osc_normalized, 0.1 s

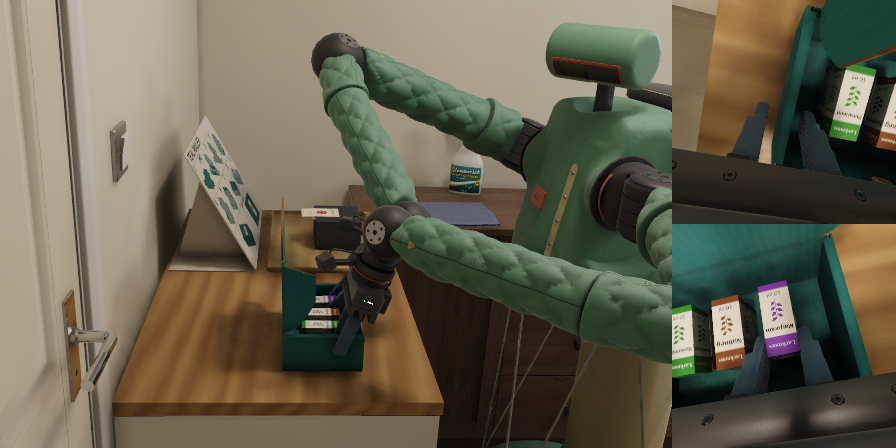R 687 153 51, 63 -13 -77, -21 -98 0, 28. L 714 305 57, 33 -7 -94, -21 -98 0, 32. Camera 1033 1337 647, -27 -90 -33, -96 27 4

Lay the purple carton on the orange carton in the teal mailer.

[0.000, 0.000, 0.000, 0.000, 0.000, 0.000, 0.24, 0.000, 0.000, 0.000, 0.000, 0.000, 0.000, 0.85]
